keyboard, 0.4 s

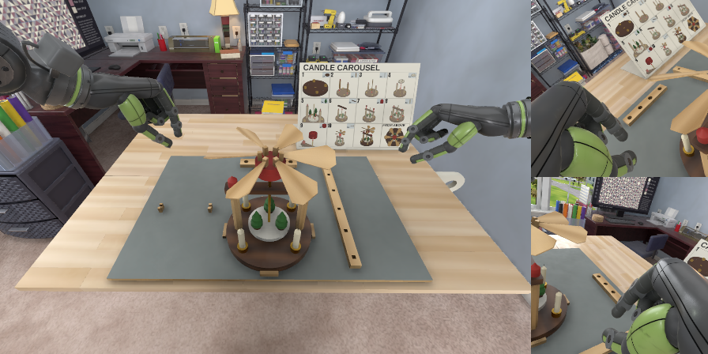R 286 261 365, -55 83 -2, -59 -37 72, 4, tips 15 33 124, 15 61 125, 6 44 74, -10 41 66, -22 39 59. L -171 219 357, 33 94 7, -41 21 -89, 4, tips 15 -33 124, 15 -61 126, 6 -43 74, -10 -40 66, -21 -39 59. Base. Head 0 42. Camera 500, 0 67 74, 100 0 0

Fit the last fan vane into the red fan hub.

L> a65 f27 w8 i2 e12 l9
